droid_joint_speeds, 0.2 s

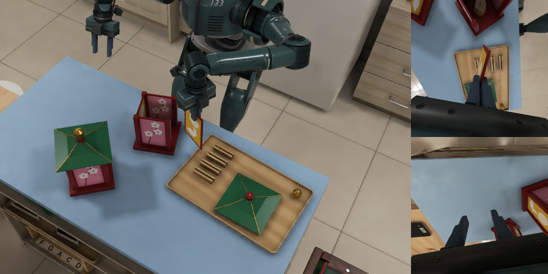R joints 99 75 -88 134 -95 82 -135, 386 -261 207, 33 9 -94, -24 97 0, 46. L joints 119 41 -108 86 -69 94 -70, 502 228 280, 0 1 -100, -92 39 0, 3. Torso joints 374. Base. Camera 1278 724 1355, -53 -31 -79, -54 84 3

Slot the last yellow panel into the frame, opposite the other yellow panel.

[0.00, 0.00, 0.00, 0.00, 0.00, 0.00, 0.00, 0.58, 0.03, -0.19, 0.18, 0.07, 0.08, 0.10, -0.37, 1.00, 0.000, 0.000, 0.000, 0.00]
